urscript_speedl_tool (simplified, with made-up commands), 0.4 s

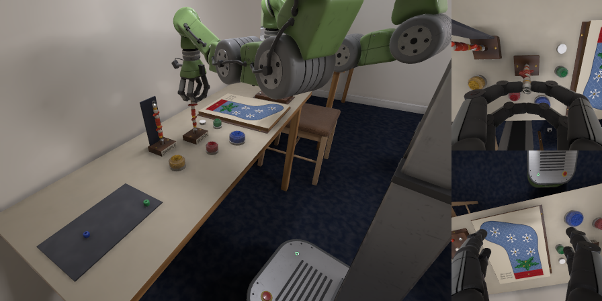R 167 289 948, 0 100 0, -67 0 -74, 126, tips 18 -74 147, 18 74 147, -18 74 147, -18 -74 147. L -118 328 832, 0 100 0, 56 0 83, 7, tips 20 11 130, 18 -12 130, -18 -5 129, -18 5 129. Base. Camera 495, -1 55 83, 100 2 0

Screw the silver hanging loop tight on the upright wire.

right: speedl(in_tool([0.000, 0.001, 0.000, 0.00, 0.00, 0.00]), a=5)
right: rq_move(0)
right: set_thumb([0.000, 0.000, 0.000])
right: set_index([0.000, 0.000, 0.000])
right: set_middle([0.000, 0.000, 0.000])
right: set_ring([0.000, 0.000, 0.000])
left: speedl(in_tool([0.009, -0.028, 0.000, -0.01, -0.01, 1.74]), a=5)
left: rq_move(239)
left: set_thumb([0.004, 0.052, 0.034])
left: set_index([0.000, -0.075, 0.057])
left: set_middle([0.000, -0.070, 0.059])
left: set_ring([0.000, 0.071, 0.059])
set_base([0.000, 0.000, 0.000])
